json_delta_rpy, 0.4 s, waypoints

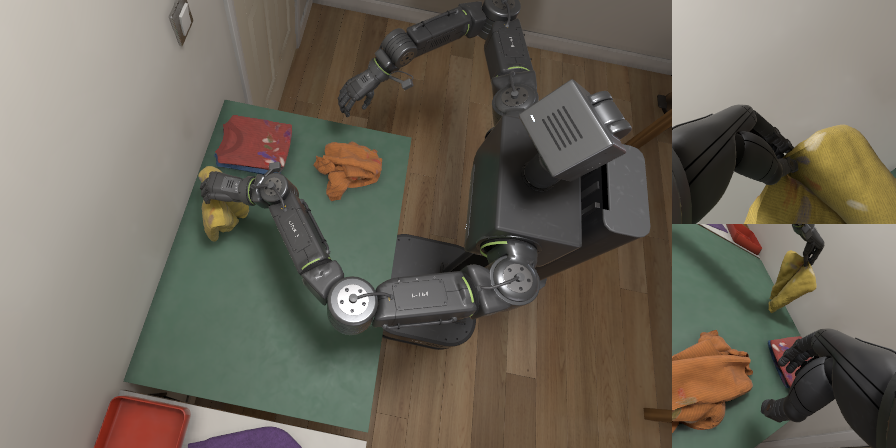R 442 -260 203, 6 6 -100, 77 64 9, 44, tips 13 11 104, 18 67 105, 3 67 105, -10 68 102, -23 70 91. L 736 89 249, 54 0 -84, -84 0 -54, 0, tips 12 -31 104, 18 -44 106, 3 -42 107, -11 -38 103, -23 -40 92. Base. Camera 417 459 1155, 1 -36 -93, -98 -20 7

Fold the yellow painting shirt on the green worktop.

{"right": {"position": {"x": 8.9, "y": 16.1, "z": 0.0}, "rotation": {"roll": -0.3, "pitch": -0.3, "yaw": 1.2}, "grip": 0.55, "thumb": {"thumb_x": 0.1, "thumb_y": -0.5, "thumb_z": 0.0}, "index": {"index_x": 0.0, "index_y": 0.2, "index_z": 0.0}, "middle": {"middle_x": 0.0, "middle_y": 0.1, "middle_z": 0.0}, "ring": {"ring_x": 0.0, "ring_y": 0.2, "ring_z": 0.0}, "little": {"little_x": 0.1, "little_y": 0.5, "little_z": -0.1}}, "left": {"position": {"x": -25.5, "y": -0.1, "z": -25.0}, "rotation": {"roll": 0.0, "pitch": 0.5, "yaw": 0.0}, "thumb": {"thumb_x": 5.8, "thumb_y": -34.9, "thumb_z": -20.1}, "index": {"index_x": -3.0, "index_y": 24.0, "index_z": -12.0}, "middle": {"middle_x": 1.9, "middle_y": 13.8, "middle_z": -7.9}, "ring": {"ring_x": 0.2, "ring_y": -0.2, "ring_z": -0.3}, "little": {"little_x": 0.0, "little_y": -0.7, "little_z": 0.0}}}
